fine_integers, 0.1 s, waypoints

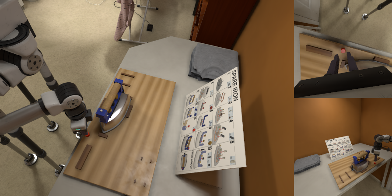R 500 -113 80, 1 0 -100, -49 87 -1, 25. Base. Camera 786 -374 752, -10 59 -80, 96 27 7
50003,-11280,8013,-7895,30349,-60,2510,0,0,0

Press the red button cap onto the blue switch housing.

49963,-11258,4137,-7756,30349,-129,2510,34,-24,6
